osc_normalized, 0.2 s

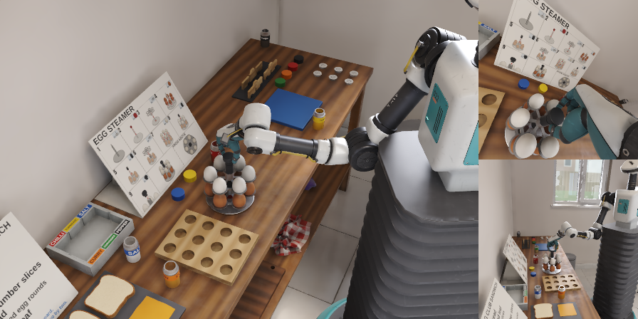R 527 -305 183, 0 1 -100, 65 -76 0, 19, tips 14 23 124, 15 69 125, 7 45 63, -10 42 56, -22 42 51. Base. Camera 540 918 1268, -3 -74 -67, -100 5 -1

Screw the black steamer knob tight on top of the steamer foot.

[0.000, 0.000, 0.000, -0.004, 0.001, -0.608, 0.92, 0.000, 0.000, 0.000, 0.000, 0.000, 0.000, 0.000, 0.000, 0.000, -0.006, 0.004, -0.004, 0.000, 0.000, 0.000, 0.000, 0.000, 0.000]
